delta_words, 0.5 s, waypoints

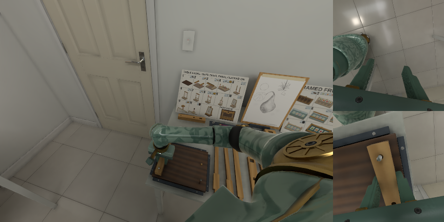R -21 625 327, 1 100 -1, -96 1 29, 29. L -501 395 -68, 1 100 -1, -71 1 70, 54. Base. Head -35 42. Camera 665, 0 67 74, 100 0 0

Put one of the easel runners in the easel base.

R right 1 down 10 tipaway 0 close 29 L right 0 B500500500 E500500
